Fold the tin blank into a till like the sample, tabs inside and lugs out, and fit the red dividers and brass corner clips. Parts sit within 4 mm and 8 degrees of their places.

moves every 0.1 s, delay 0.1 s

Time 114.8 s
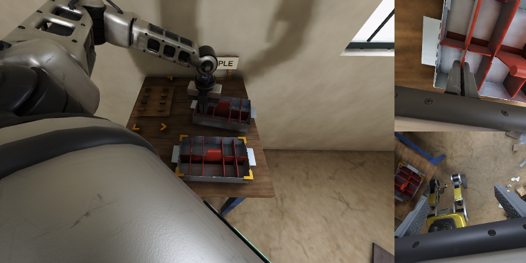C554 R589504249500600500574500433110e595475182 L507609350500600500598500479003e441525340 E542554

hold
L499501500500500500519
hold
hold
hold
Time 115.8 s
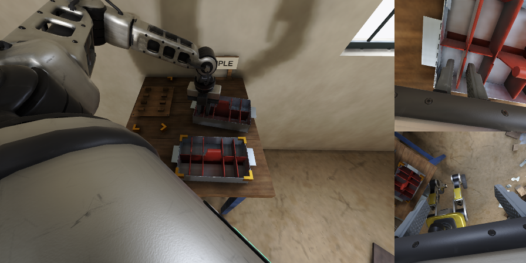C554 R589504249500600500574500433110e595475182 L507606350501600500598499479022e439524339 E542554

L468480490500477500500
L458489487500470500500
L453496485499466500500
L450500485499465501500
L450501485500465501500
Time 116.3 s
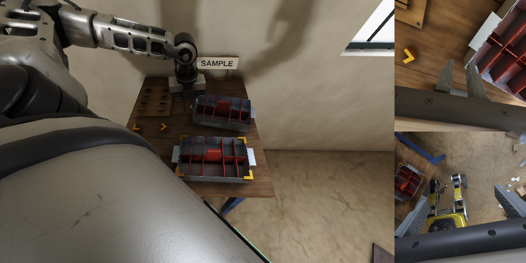C554 R589504249500600500574500433110e595475182 L490599345501600500598499520022e421525331 E542554

L453502485500466501500
L459504486499470500500
L472511491499480500500
L486516496500490500500
L495512499500496501500
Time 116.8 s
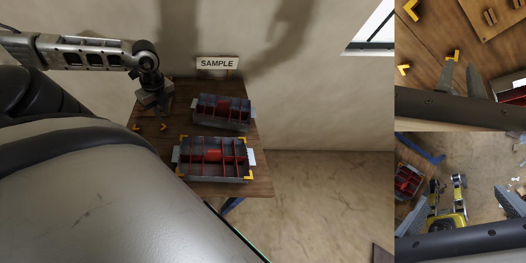C554 R589503249500600500574500433110e595475182 L467602337501600500572500570022e401530312 E542554

hold
L500501500
hold
L500502500
L500510500500499500500
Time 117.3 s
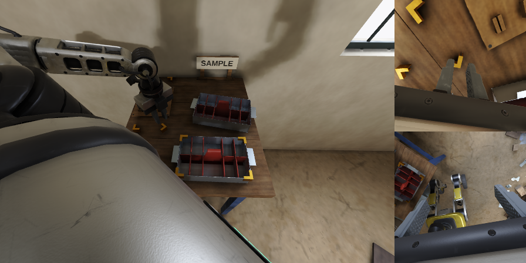C554 R589504249500600500574500433110e595475182 L466604337500600500570500571022e401530313 E542554

L499520500500498500500
L499523501500498500500
L500521501
L501512500
L500504500
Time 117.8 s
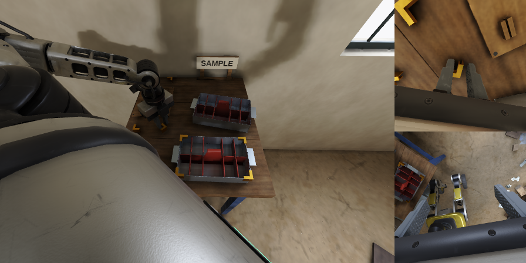C554 R589504249500600500574500433110e595475182 L466613337500600500569500573022e404530316 E542554

hold
L500500500500500500478
hold
hold
hold
